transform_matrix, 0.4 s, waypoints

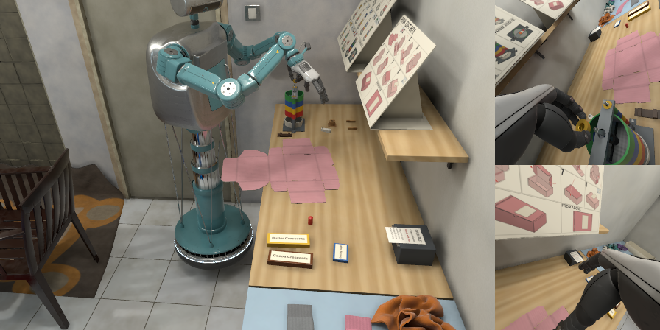R 612 -133 406, 22 21 -95, 72 -70 2, 96, tips 15 -17 120, 21 110 123, 4 111 122. L 379 383 267, 3 0 -100, -91 42 -3, 19, tips 16 -29 124, 24 -62 125, 7 -64 125. Base. Camera 935 -1541 988, -35 78 -53, 92 38 -5
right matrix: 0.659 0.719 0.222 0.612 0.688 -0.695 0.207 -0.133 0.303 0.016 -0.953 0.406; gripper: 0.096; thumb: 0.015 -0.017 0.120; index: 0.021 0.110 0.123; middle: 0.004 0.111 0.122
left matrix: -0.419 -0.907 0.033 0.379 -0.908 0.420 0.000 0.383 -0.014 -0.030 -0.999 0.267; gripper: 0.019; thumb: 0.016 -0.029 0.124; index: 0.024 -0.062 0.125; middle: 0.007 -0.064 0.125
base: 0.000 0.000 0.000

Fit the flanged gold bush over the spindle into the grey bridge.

right matrix: 0.659 0.715 0.234 0.611 0.683 -0.699 0.214 -0.132 0.316 0.019 -0.948 0.406; thumb: 0.015 -0.018 0.119; index: 0.021 0.111 0.121
left matrix: -0.418 -0.908 0.033 0.375 -0.908 0.419 -0.003 0.377 -0.011 -0.031 -0.999 0.256; gripper: 0.005; thumb: 0.016 -0.041 0.121; index: 0.023 -0.056 0.123; middle: 0.006 -0.058 0.123
